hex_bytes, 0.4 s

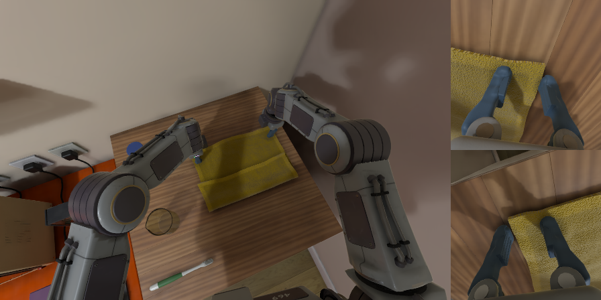R 158 633 341, 0 100 0, 35 0 -94, 32. L -103 633 239, 0 100 0, -35 0 94, 32. Base. Camera 786, 0 93 37, 100 0 0

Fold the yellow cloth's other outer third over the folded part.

8037FC82C8008008008F98018008078008008008FC800800800
